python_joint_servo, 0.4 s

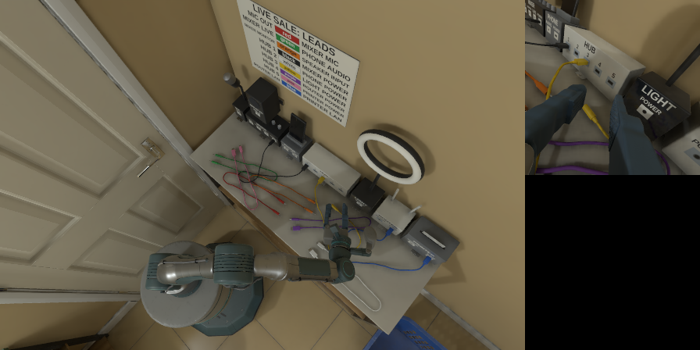R joints 64 45 89 82 71 43, 530 -482 898, 91 28 -32, 33 -94 11, 40. Torso joints 20. Base. Camera 188 -495 2046, 27 28 -92, 45 -88 -14
arm.servo_j([1.109, 0.781, 1.546, 1.439, 1.236, 0.747])
arm.gripper.move(0.040)
torso.move(0.020)
base.move(0.000, 0.000, 0.000)

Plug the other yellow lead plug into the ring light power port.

arm.servo_j([1.115, 0.813, 1.464, 1.370, 1.306, 0.789])
